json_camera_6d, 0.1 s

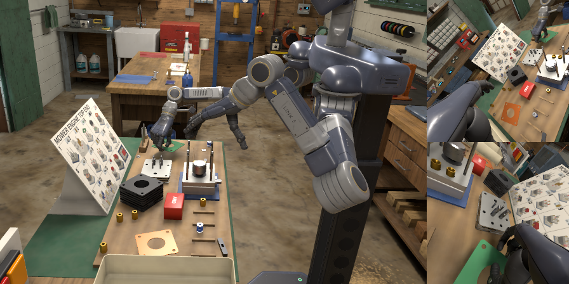R -209 33 1543, -6 91 41, -40 36 -84, 13, tips 17 25 108, 20 63 108, 6 43 67, -10 40 60, -21 40 55. L 11 -1 945, -5 91 40, 89 23 -40, 96, tips 15 26 115, 21 -120 116, 4 -121 117, -13 -121 113, -29 -117 92. Base. Camera 722, 6 -91 -41
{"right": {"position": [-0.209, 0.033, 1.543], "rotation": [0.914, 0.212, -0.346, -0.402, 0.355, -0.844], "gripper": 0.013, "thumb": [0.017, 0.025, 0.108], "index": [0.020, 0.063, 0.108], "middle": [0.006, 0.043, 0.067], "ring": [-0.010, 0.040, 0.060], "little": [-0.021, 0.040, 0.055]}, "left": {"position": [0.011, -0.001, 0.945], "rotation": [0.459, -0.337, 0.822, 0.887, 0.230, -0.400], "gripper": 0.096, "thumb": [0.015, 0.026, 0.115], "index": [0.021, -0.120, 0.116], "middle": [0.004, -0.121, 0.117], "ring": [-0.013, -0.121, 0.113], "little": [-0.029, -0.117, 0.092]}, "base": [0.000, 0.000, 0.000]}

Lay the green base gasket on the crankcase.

{"right": {"position": [-0.190, 0.012, 1.492], "rotation": [0.846, 0.257, -0.467, -0.531, 0.320, -0.785], "gripper": 0.000, "thumb": [0.017, 0.031, 0.104], "index": [0.020, 0.051, 0.102], "middle": [0.006, 0.043, 0.064], "ring": [-0.010, 0.041, 0.058], "little": [-0.021, 0.040, 0.053]}, "left": {"position": [0.012, -0.001, 0.945], "rotation": [0.458, -0.336, 0.823, 0.887, 0.230, -0.400], "gripper": 0.096, "thumb": [0.015, 0.026, 0.115], "index": [0.021, -0.120, 0.116], "middle": [0.004, -0.121, 0.117], "ring": [-0.013, -0.121, 0.113], "little": [-0.029, -0.117, 0.092]}, "base": [0.000, 0.000, 0.000]}
